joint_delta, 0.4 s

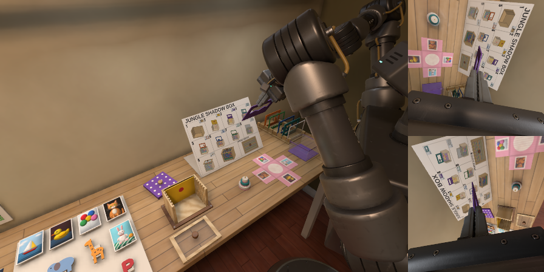R joints -15 146 60 138 -58 16 120, 428 -212 379, 57 8 -82, -79 33 -52, 1. L joints 143 -11 -96 91 -67 20 88, 455 -136 384, 48 -20 -85, 79 -33 52, 1. Torso joints 661. Base. Camera 202 577 721, 50 -67 -55, -82 -57 -5

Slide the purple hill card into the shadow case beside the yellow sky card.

R501501499498498501502517 L500500500501500501499499 B500500500
